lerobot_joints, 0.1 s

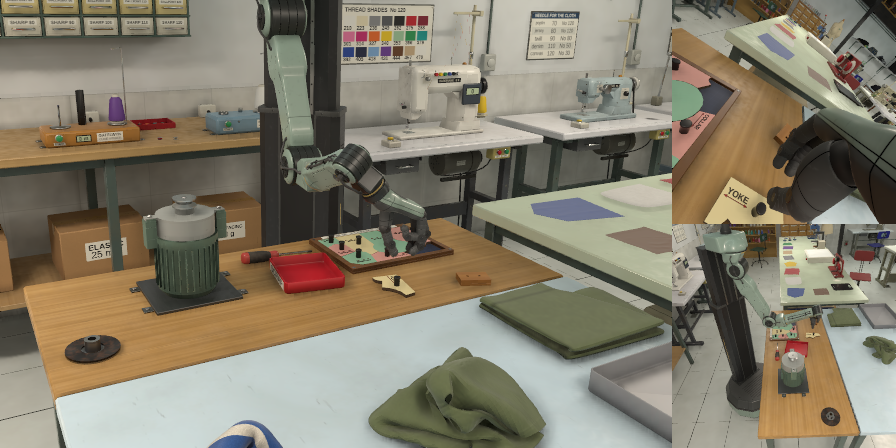R joints -36 19 91 43 -103 -72, 399 404 100, -5 6 -100, -51 86 8, 25, tips 19 34 149, 31 78 150, 8 79 150, -13 49 79. Torso joints 691. Base. Camera 1929 602 679, -92 -22 -32, -24 97 2
{"j1.pos": -35.7, "j2.pos": 19.4, "j3.pos": 91.3, "j4.pos": 42.5, "j5.pos": -102.6, "j6.pos": -72.3, "grip.pos": 21, "thumb_x.pos": 19.3, "thumb_y.pos": 34.4, "thumb_z.pos": 148.8, "index_x.pos": 30.8, "index_y.pos": 77.9, "index_z.pos": 150.2, "middle_x.pos": 8.3, "middle_y.pos": 78.6, "middle_z.pos": 149.9, "ring_x.pos": -13.4, "ring_y.pos": 48.7, "ring_z.pos": 79.4, "t1.pos": 690.8, "forward.pos": 0.0, "left.pos": 0.0, "turn_left.pos": 0.0}

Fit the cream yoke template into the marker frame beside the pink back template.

{"j1.pos": -34.2, "j2.pos": 23.0, "j3.pos": 86.1, "j4.pos": 42.1, "j5.pos": -101.9, "j6.pos": -74.8, "grip.pos": 22, "thumb_x.pos": 19.4, "thumb_y.pos": 34.3, "thumb_z.pos": 148.9, "index_x.pos": 30.8, "index_y.pos": 78.0, "index_z.pos": 150.2, "middle_x.pos": 8.6, "middle_y.pos": 78.9, "middle_z.pos": 149.7, "ring_x.pos": -13.4, "ring_y.pos": 48.7, "ring_z.pos": 79.5, "t1.pos": 690.8, "forward.pos": 0.0, "left.pos": 0.0, "turn_left.pos": 0.0}
